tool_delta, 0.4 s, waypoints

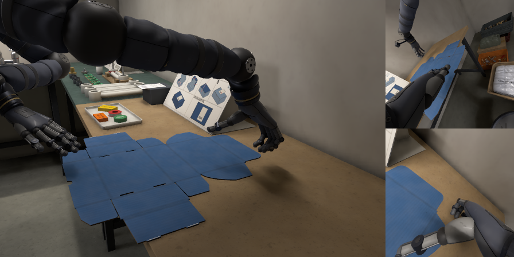R 136 309 691, -23 97 -13, 85 26 46, 95, tips 82 -27 94, 23 81 105, 5 84 111, -13 79 106, -32 69 91. L -387 337 692, 13 99 -3, -95 14 29, 28, tips 56 -104 75, 26 -141 100, 4 -153 102, -18 -145 97, -39 -121 88. Base. Camera 1170, 0 34 94, 100 -1 0

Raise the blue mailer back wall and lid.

R502511537500500500501t469495515i500500500m500500501r500500500l501500501 L500508549500500500501t500500500i500497496m500500500r500500500l500498497 B500500500
